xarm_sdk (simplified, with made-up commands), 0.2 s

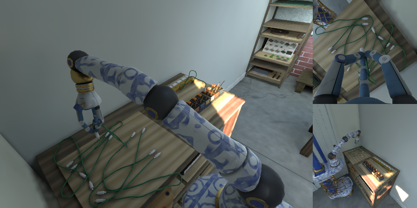R 584 191 1066, -29 21 -93, 92 33 -21, 2, tips 0 -10 145, 9 3 148, -8 1 147. Base. Camera 95 332 1537, 56 -54 -63, -72 -70 -3
arm.set_servo_cartesian([584.2, 191.0, 1066.4, -167.2, -17.1, 106.2])
arm.set_gripper_position(13)
arm.move_thumb(0.0, -10.0, 144.7)
arm.move_index(8.8, 3.1, 147.6)
arm.move_middle(-7.9, 1.2, 147.1)
base.move(0.0, 0.0, 0.0)

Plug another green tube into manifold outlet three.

arm.set_servo_cartesian([584.3, 191.1, 1066.2, -167.2, -17.1, 106.2])
arm.set_gripper_position(0)
arm.move_thumb(0.0, -6.8, 143.3)
arm.move_index(-4.4, -2.9, 140.3)
arm.move_middle(4.2, -2.8, 140.8)
base.move(0.0, -1.4, 0.0)
